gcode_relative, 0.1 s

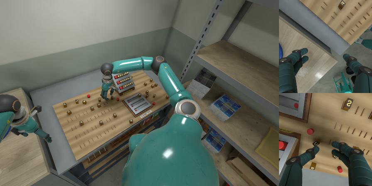R 523 -212 934, 0 0 -100, -6 100 0, 32, tips 0 -25 146, 12 24 147, -12 24 147. L 525 220 1033, 0 0 -100, -94 -33 0, 93, tips 0 56 145, 12 -54 147, -12 -54 147. Base. Camera 82 196 1657, 30 -59 -75, -80 -58 14

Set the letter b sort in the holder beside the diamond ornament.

T1 G91 G1 X24.0 Y-6.8 Z0.1 A-0.2 B0.1 C-6.4 S31.9
T2 G91 G1 X0.0 Y0.0 Z0.0 A0.0 B0.0 C0.0 S93.3
